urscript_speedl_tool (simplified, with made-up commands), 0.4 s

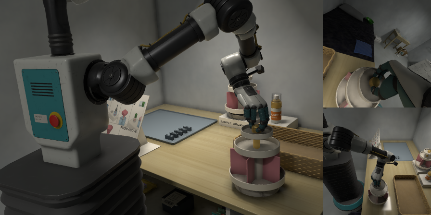R 282 374 959, 0 100 0, 38 0 -93, 23, tips 14 27 125, 25 65 126, 7 66 125, -9 41 63, -21 39 57. Base. Camera 1399, -2 28 96, 100 9 0

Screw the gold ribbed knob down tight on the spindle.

speedl(in_tool([-0.001, 0.001, 0.002, -0.01, -0.01, 2.09]), a=5)
rq_move(233)
set_thumb([0.001, -0.002, 0.001])
set_index([-0.002, 0.000, 0.001])
set_middle([0.000, 0.000, 0.000])
set_ring([0.000, 0.000, -0.010])
set_little([-0.001, 0.000, -0.004])
set_base([0.000, 0.000, 0.000])
